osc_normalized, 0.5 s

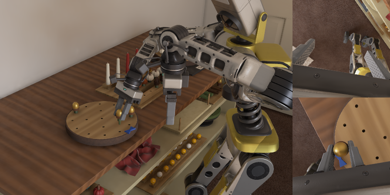R 464 -4 113, 32 28 -91, 66 -75 0, 29. L 296 342 356, 0 0 -100, 0 -100 0, 110. Base. Camera 358 1282 914, 0 -87 -49, -100 -2 3

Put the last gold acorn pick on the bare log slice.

[0.003, -0.006, -0.215, 0.001, -0.001, 0.013, 1.00, 0.000, 0.000, 0.000, 0.000, 0.000, 0.000, -1.00, 0.000, 0.000, 0.000]
